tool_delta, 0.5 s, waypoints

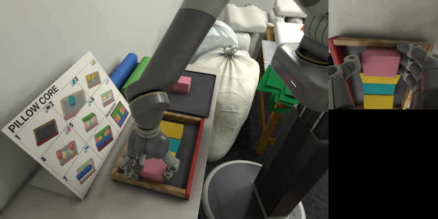R -35 597 396, -1 100 0, -97 0 25, 75, tips 0 -55 176, 30 38 177, 0 44 178, -30 43 178. Base. Camera 1572, 1 66 75, 100 -2 0

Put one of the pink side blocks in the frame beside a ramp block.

R500500504501500501504t500497500i500503500m500503500r500503500 B500500500
